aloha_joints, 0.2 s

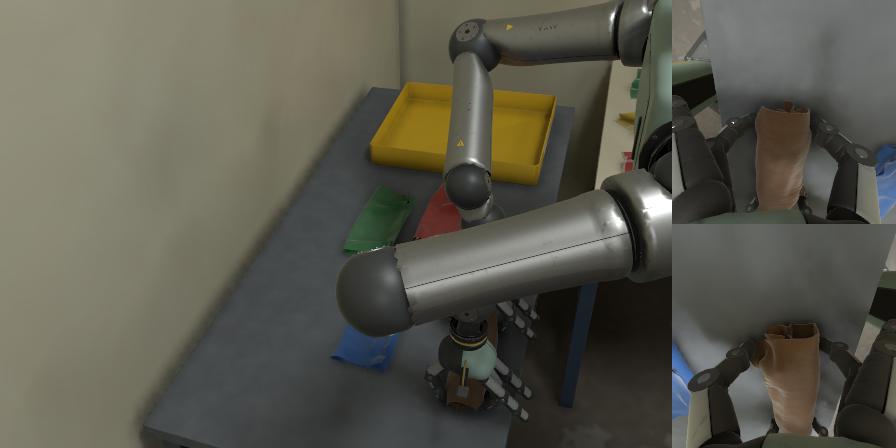R joints 79 15 -120 112 -62 -22 3, 339 -51 17, 0 1 -100, -100 -3 0, 69, tips 0 -42 145, 23 103 129, 0 44 146, -23 101 130. L joints 81 27 -125 120 -58 -26 -1, 326 133 18, 0 0 -100, 100 3 0, 58, tips 0 39 145, 23 -103 129, 0 -37 146, -23 -103 129. Torso joints 822. Base. Camera 210 908 998, 30 -73 -61, -94 -33 -7
[1.413, 0.480, -2.185, 2.093, -1.016, -0.454, -0.015, 0.46, 0.000, 0.039, 0.145, 0.023, -0.103, 0.129, 0.000, -0.037, 0.146, -0.023, -0.103, 0.129, 1.377, 0.257, -2.096, 1.948, -1.086, -0.381, 0.047, 0.55, 0.000, -0.042, 0.145, 0.023, 0.103, 0.129, 0.000, 0.044, 0.146, -0.023, 0.101, 0.130, 0.822, 0.000, 0.000, 0.000]

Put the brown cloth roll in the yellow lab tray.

[1.412, 0.479, -2.186, 2.093, -1.015, -0.458, -0.015, 0.39, 0.000, 0.034, 0.145, 0.023, -0.103, 0.129, 0.000, -0.033, 0.146, -0.023, -0.102, 0.129, 1.376, 0.256, -2.098, 1.948, -1.085, -0.388, 0.049, 0.40, 0.000, -0.037, 0.145, 0.023, 0.102, 0.130, 0.000, 0.040, 0.146, -0.023, 0.103, 0.130, 0.822, 0.000, 0.000, 0.000]
